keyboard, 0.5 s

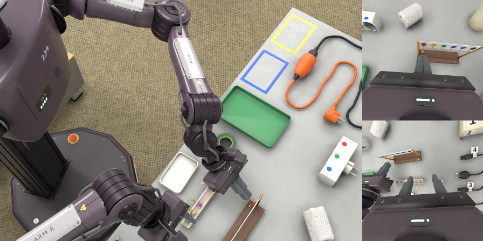R -8 1018 247, 43 90 -3, -57 25 -78, 51. L 151 1100 361, 57 71 -41, -59 0 -81, 0. Camera 1176, -1 89 46, 100 1 0

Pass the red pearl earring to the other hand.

L> d3 f1 s2
